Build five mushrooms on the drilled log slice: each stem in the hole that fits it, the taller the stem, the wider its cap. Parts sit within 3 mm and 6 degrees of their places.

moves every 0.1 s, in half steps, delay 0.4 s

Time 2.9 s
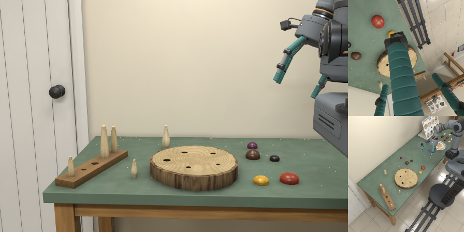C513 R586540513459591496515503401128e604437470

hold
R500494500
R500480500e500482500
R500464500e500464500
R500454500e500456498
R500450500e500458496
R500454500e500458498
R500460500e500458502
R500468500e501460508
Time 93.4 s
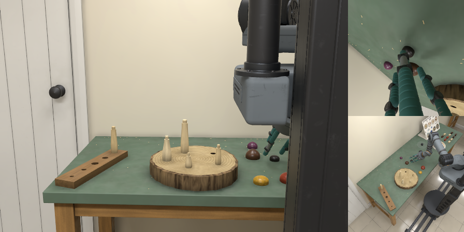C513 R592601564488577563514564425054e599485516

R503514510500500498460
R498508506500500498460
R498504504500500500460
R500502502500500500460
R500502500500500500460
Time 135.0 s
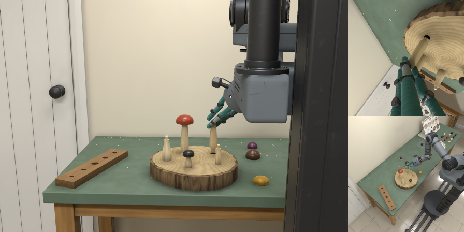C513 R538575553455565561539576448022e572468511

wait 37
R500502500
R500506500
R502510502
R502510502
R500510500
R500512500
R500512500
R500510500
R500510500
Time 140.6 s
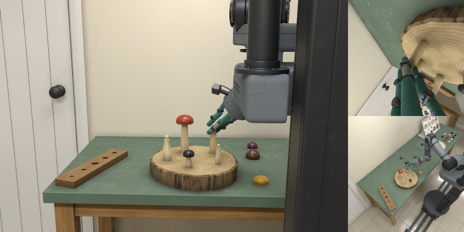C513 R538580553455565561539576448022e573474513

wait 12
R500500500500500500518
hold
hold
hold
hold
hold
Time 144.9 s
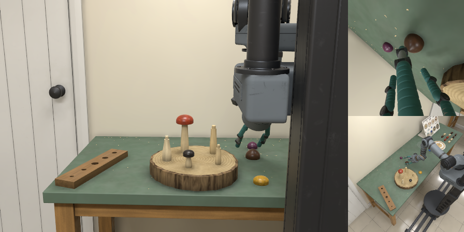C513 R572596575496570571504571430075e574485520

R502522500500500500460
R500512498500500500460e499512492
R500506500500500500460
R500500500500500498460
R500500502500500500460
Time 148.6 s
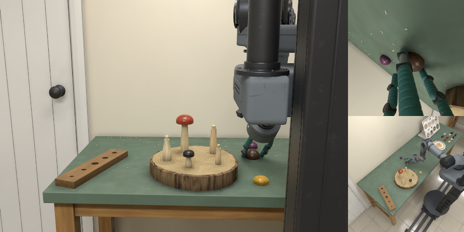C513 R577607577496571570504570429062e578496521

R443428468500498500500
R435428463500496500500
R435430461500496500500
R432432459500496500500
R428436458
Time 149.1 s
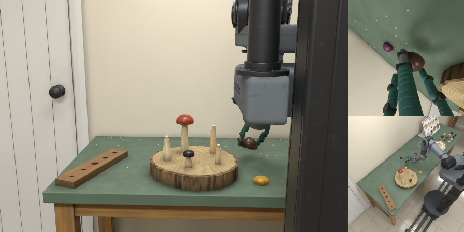C513 R571593573495571570505571429061e574484518

R428442458500498500500
R430454459500498500500
R437466463
R447482470500498500500
R458494477
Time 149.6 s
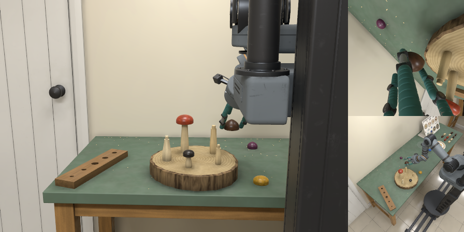C513 R553575562493571570507570429062e559465509

R477498488
hold
R500500500
hold
hold
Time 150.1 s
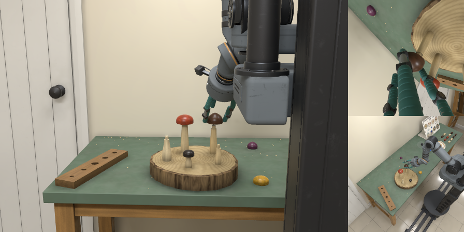C513 R538569554492571570508570429062e545457500

hold
hold
hold
hold
hold
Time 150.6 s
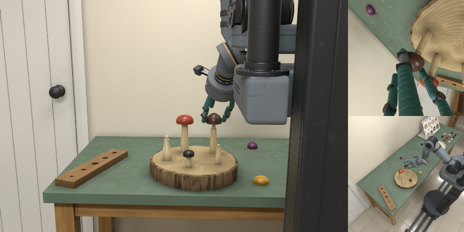C513 R538568554492571570508570429062e544457499

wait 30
R500502498
R500506498
R500508500
R500508500
R500510500
R500510500
R500510500
R500508500
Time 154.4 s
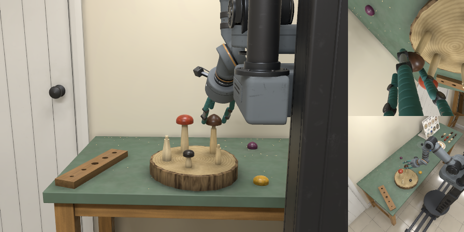C513 R538570554492571570508570429061e544458500

R500508500
R500510500
R500510500
R500510500
R500510498
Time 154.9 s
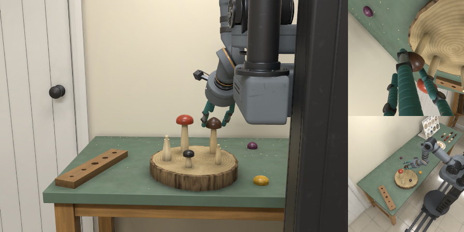C513 R538572554492571570508570430061e544461501

R500500500
hold
hold
hold
hold
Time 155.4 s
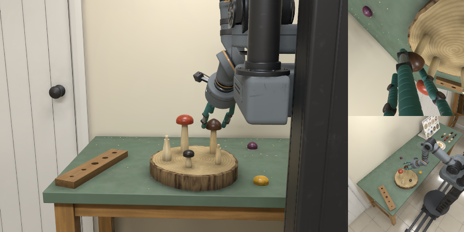C513 R538573554492570570508571430061e544462502

hold
hold
hold
hold
hold
hold
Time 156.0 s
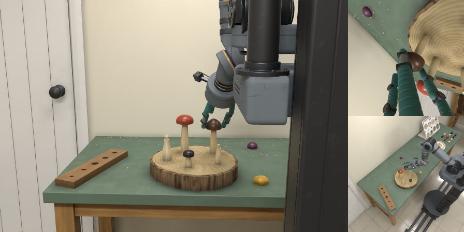C513 R538573554492571570508570429061e544462501

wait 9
R500500500500500500513
hold
hold
R500500498
hold
hold
R500496500
R500478502
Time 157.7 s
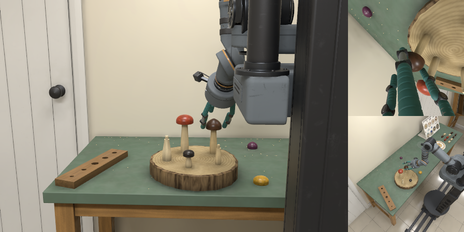C513 R538573554492571570508570429072e544462501

R504458506500498500486
R517444517500496500500
R533448533
R551468556500496502500
R562490573500494502500
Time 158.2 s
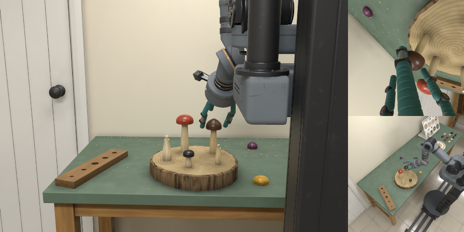C513 R538572554492571570508570429074e544460501

R571512579500492500500
R570528575500492500500
R568542571500492500500
R564552569502492500500
R559562565502494502500
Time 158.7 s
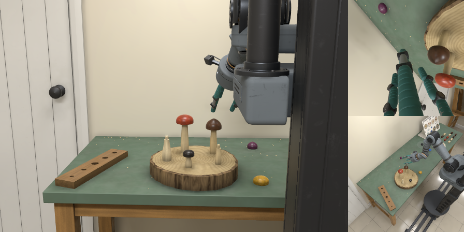C513 R548561565489571570510570430060e554451503

R557568560500494502500
R553574556500494500500
R546578550502494500500
R537576541502494500500
R531568532
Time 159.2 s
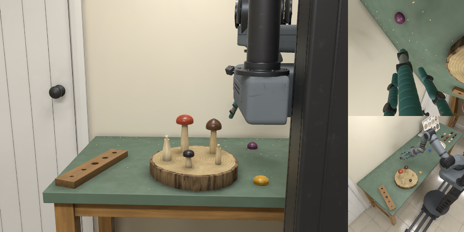C513 R566573584485571569515570431060e572463519

R522556522500498500500
R513542513500498500500
R504524506
hold
hold
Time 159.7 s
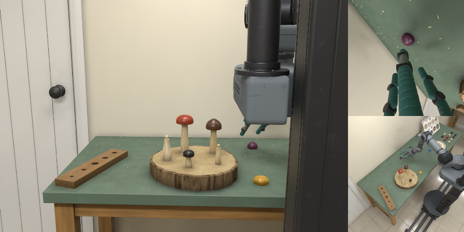C513 R578593596481571568519570432060e585484530

hold
R507514513
R514530525
R514536529
R510532527
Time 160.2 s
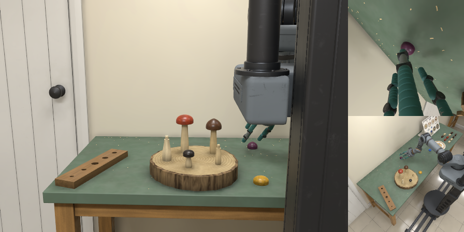C513 R580598598481571568520570432060e587489532

R506524522502500500500
R501516514502500500460
R498508506500500500460
R498504502500500500460
R500500500500500500460
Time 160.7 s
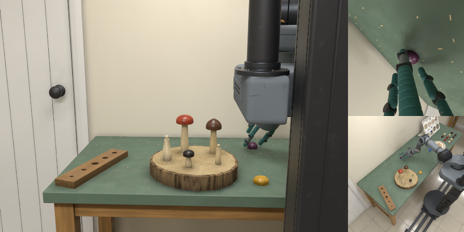C513 R582605604481571568520570432060e589497535

R500500500500500500460
R500500500500500500460
R500500500500500500460
hold
hold
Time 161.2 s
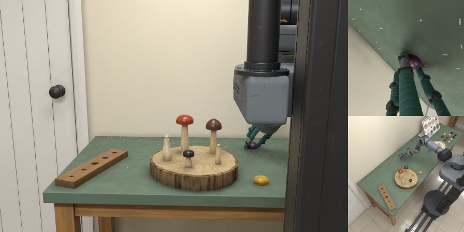C513 R582607606480571568520571432047e589500535

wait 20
R501486492
R504472478500498500500e503470486
R502468454500494500500
R498472430500492500500
R493474416500490500500
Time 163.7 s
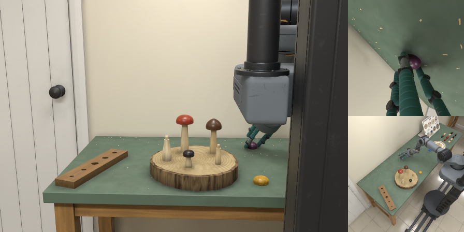C513 R582607606480571568520571432046e589500535

R487474409500488502500
R478472405498486502500
R472472406498484502500
R468472408498484500500
R463472411500484500500
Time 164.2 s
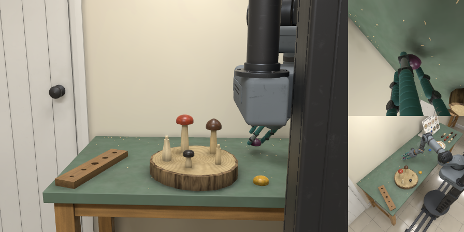C513 R582599589477571567524571434046e592490529

R459470413500484502500e511470463
R455470413498484502500
R451472416498484502500
R445472418498484500500
R439472421498484500500
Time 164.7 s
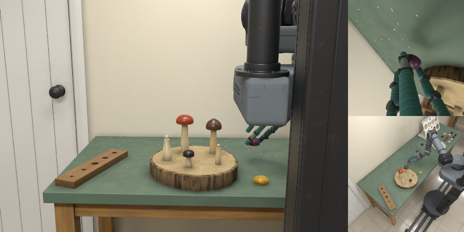C513 R574591565469571563533571437046e597480521

R436472425500484502500
R432474429500484502500e478482472
R431476435498486502500e453478460
R431482443498488500500e436478459
R436486455500490500500e435480463
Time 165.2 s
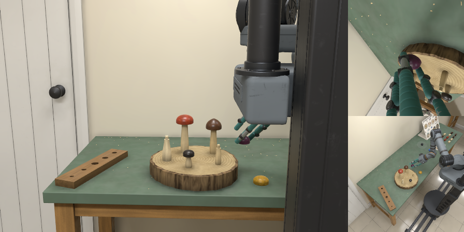C513 R559583543460571558541570442046e597473512

R449490470500494500500e444488474
R464496479500496500500e456492479
R481500487e475498484
Re491500493
R498500500
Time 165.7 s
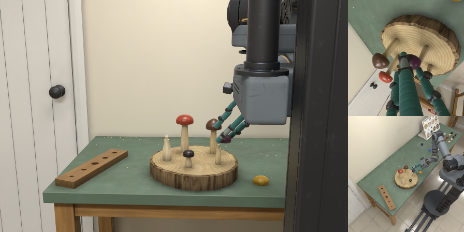C513 R541577528454571553547571447046e582468501

hold
R500500500
hold
hold
hold
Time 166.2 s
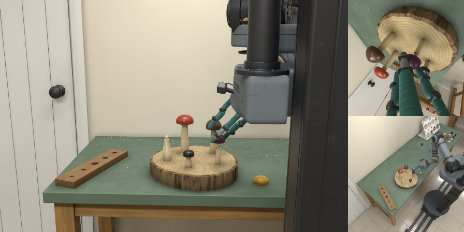C513 R538577526453571553547571447046e579467499

hold
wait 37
R500504502
R500506502
R500508502
R500510500
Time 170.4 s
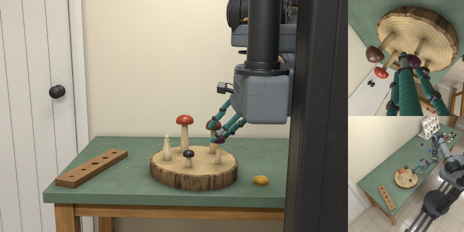C513 R538577526453571553547571447046e579467499

R500510500
R500510500
R500510500
R500510500
R500508500
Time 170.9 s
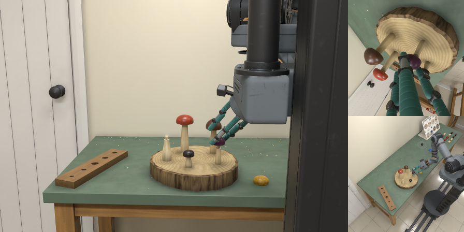C513 R538580527453571553547571447046e579470500

R500508500
R500510500
R500508500
R500500500
hold
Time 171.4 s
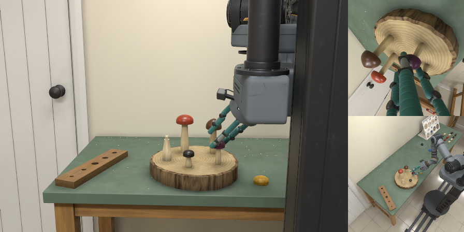C513 R538582527453571553547571447046e580472501

hold
hold
hold
hold
hold
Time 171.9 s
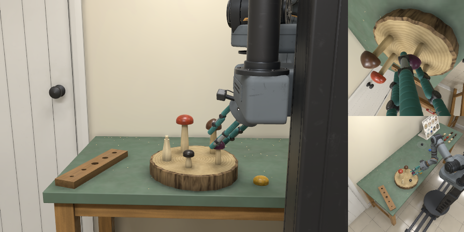C513 R538582527453571553547571447046e580473501

hold
hold
hold
hold
hold
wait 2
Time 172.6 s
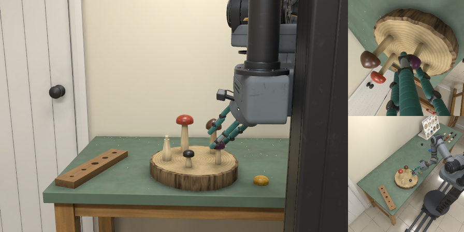C513 R538582527453571553547571447046e580473501

hold
hold
hold
hold
hold
R500500500500500500515
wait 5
R502494500
R502478500
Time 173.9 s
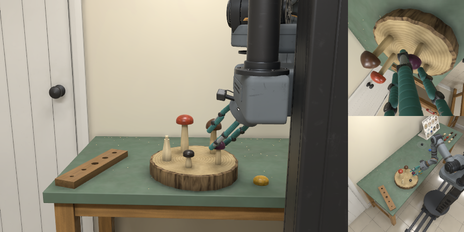C513 R538582527453571553547571447061e580473501

R512470497498500500500
R529476490
R553494484498500498507
R572512476496500496500
R580532473496502496500e583520465
R576554476496502496500
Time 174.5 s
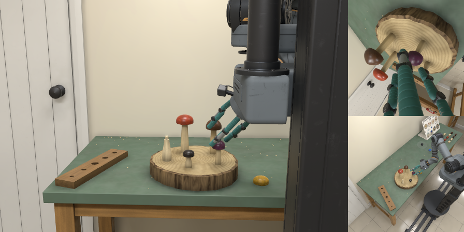C513 R539578526453571553547570447061e580468500

R561568479494502496500
R539572487494502495500
R520566494
R506554498496502496500
R500536498
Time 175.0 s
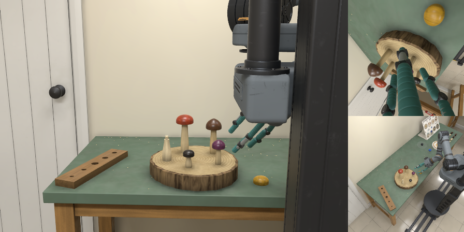C513 R557584520456574551548568444068e600472492

R500518500
hold
hold
hold
R516508499
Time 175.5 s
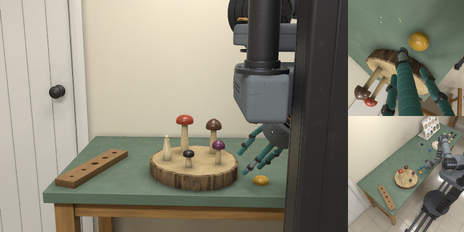C513 R562599518458576549549565442068e606486492

R532518497
R538526499e527522482
R530528500
R516522499
R506516500500500498460
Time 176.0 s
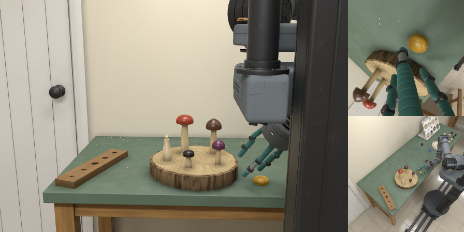C513 R563600518459577549549564441068e607487492

R502510500500500498460
R500506500500500500460
R500502500500500500460
R500500500500500500460
R500500500500500500460
